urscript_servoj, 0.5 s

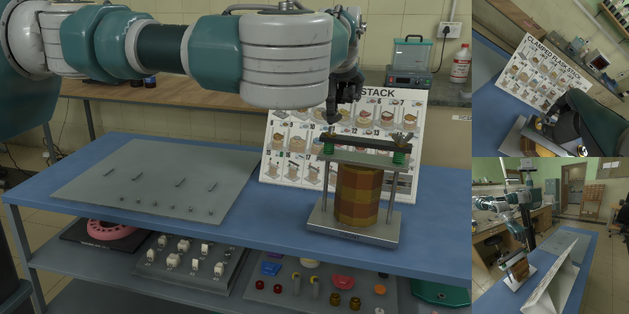R joints 88 108 -89 107 87 -52 5, 397 -524 1118, 0 0 -100, 100 -10 0, 6, tips 16 31 125, 16 60 126, 7 44 65, -10 42 59, -21 41 53. Torso joints 815. Base. Camera -450 -585 1397, 86 29 -41, 31 -95 -2
servoj([1.5370, 1.8931, -1.5482, 1.8631, 1.5236, -0.9147, 0.0832])
rq_move(238)
set_thumb([0.016, 0.031, 0.125])
set_index([0.016, 0.060, 0.126])
set_middle([0.007, 0.044, 0.065])
set_ring([-0.010, 0.042, 0.059])
set_little([-0.021, 0.041, 0.053])
set_torso([0.815])
set_base([0.000, 0.000, 0.0000])

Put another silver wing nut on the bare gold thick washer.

servoj([1.5203, 1.8920, -1.5786, 1.8621, 1.5130, -0.8689, 0.0866])
rq_move(255)
set_thumb([0.016, 0.039, 0.123])
set_index([0.017, 0.053, 0.124])
set_middle([0.006, 0.045, 0.066])
set_ring([-0.010, 0.041, 0.059])
set_little([-0.022, 0.041, 0.052])
set_base([0.000, 0.000, 0.0001])
